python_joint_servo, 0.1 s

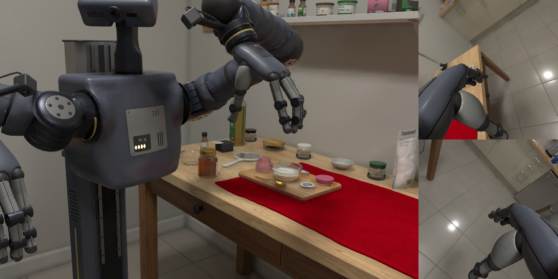R joints 43 121 -35 118 109 -53 10, 388 -472 995, 0 0 -100, 100 0 0, 96, tips 15 -12 123, 21 106 124, 4 106 125, -13 107 122, -28 104 102. L joints 119 6 -82 86 82 -97 79, 504 -77 1098, 0 0 -100, -100 0 0, 96, tips 15 12 123, 21 -106 124, 4 -106 125, -13 -107 122, -28 -104 102. Torso joints 557. Base. Camera 889 -664 1230, -63 74 -23, 76 65 2
right.servo_j([0.744, 2.112, -0.614, 2.065, 1.902, -0.922, 0.182])
right.gripper.move(0.096)
right.move_thumb(0.015, -0.012, 0.123)
right.move_index(0.021, 0.106, 0.124)
right.move_middle(0.004, 0.106, 0.125)
right.move_ring(-0.013, 0.107, 0.122)
right.move_little(-0.028, 0.104, 0.102)
left.servo_j([2.079, 0.097, -1.429, 1.497, 1.426, -1.688, 1.383])
left.gripper.move(0.096)
left.move_thumb(0.015, 0.012, 0.123)
left.move_index(0.021, -0.106, 0.124)
left.move_middle(0.004, -0.106, 0.125)
left.move_ring(-0.013, -0.107, 0.122)
left.move_little(-0.028, -0.104, 0.102)
torso.move(0.557)
base.move(0.000, 0.000, 0.000)

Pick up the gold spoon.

right.servo_j([0.737, 2.109, -0.607, 2.064, 1.897, -0.923, 0.188])
left.servo_j([2.076, 0.099, -1.430, 1.496, 1.424, -1.686, 1.380])
base.move(0.000, 0.000, 0.026)
